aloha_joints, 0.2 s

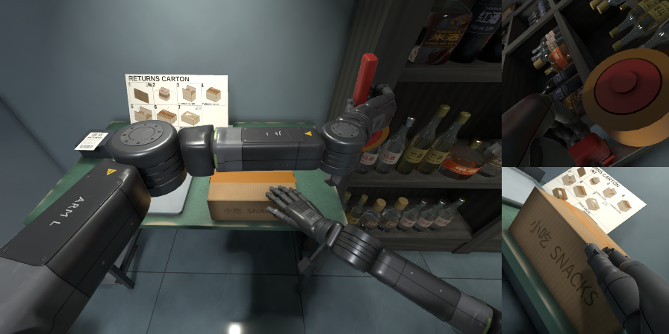R joints 29 44 -53 120 17 -42 34, 446 -77 811, 32 23 -92, 74 54 39, 30, tips 55 104 75, 27 143 97, 4 154 102, -17 144 97, -40 123 85. L joints 91 -5 -90 81 -1 -51 2, 591 -221 1117, 100 4 -4, -4 100 -3, 16, tips 16 -30 124, 21 -62 125, 4 -61 125, -13 -58 120, -27 -58 109. Torso joints 270. Base. Head 3 41. Camera 105 3 1364, 72 5 -69, 6 -100 0
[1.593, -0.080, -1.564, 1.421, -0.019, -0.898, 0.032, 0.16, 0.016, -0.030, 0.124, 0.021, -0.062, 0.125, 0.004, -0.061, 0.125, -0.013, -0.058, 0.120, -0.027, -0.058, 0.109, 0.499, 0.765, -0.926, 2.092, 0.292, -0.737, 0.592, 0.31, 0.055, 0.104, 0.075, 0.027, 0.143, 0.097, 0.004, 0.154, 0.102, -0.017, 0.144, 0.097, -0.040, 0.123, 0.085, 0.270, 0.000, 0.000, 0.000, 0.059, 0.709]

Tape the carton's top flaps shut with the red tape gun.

[1.598, -0.074, -1.558, 1.422, -0.013, -0.893, 0.029, 0.01, 0.016, -0.071, 0.104, 0.020, -0.041, 0.116, 0.005, -0.052, 0.122, -0.012, -0.050, 0.116, -0.027, -0.058, 0.109, 0.542, 0.764, -0.956, 2.085, 0.365, -0.815, 0.571, 0.14, 0.055, 0.104, 0.074, 0.027, 0.132, 0.107, 0.006, 0.133, 0.120, -0.017, 0.139, 0.103, -0.040, 0.123, 0.085, 0.270, 0.000, 0.000, 0.000, 0.059, 0.709]
